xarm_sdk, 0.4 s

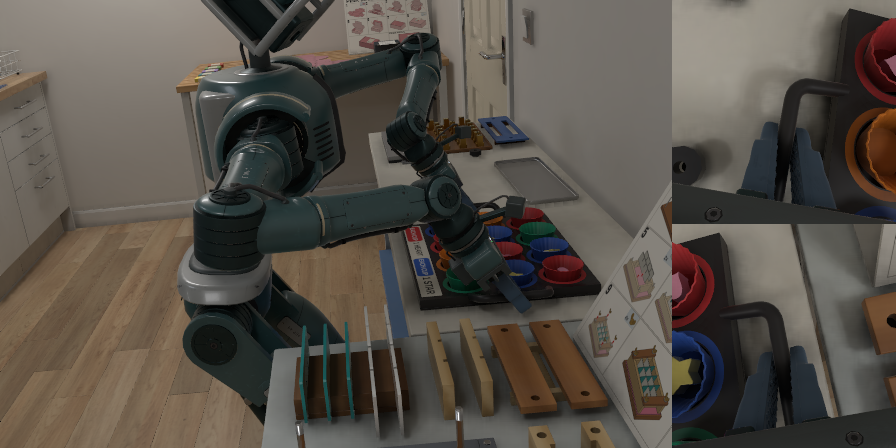R 404 -396 884, 57 1 -82, 1 -100 -1, 12. L 405 -1 883, 57 0 -82, -1 -100 -1, 12. Base. Camera 172 -1382 1403, -2 94 -35, 99 -1 -10
right.set_servo_cartesian([403.5, -395.7, 884.1, -179.3, -34.7, -0.1])
right.set_gripper_position(91)
left.set_servo_cartesian([405.3, -1.4, 883.2, -179.5, -34.6, -0.7])
left.set_gripper_position(91)
base.move(0.0, 0.0, 0.0)

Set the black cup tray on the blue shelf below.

right.set_servo_cartesian([401.6, -378.1, 926.1, -179.4, -34.9, -0.3])
right.set_gripper_position(1)
left.set_servo_cartesian([403.8, 18.1, 925.5, -179.4, -34.8, -0.6])
left.set_gripper_position(0)
base.move(0.0, 0.1, 0.0)
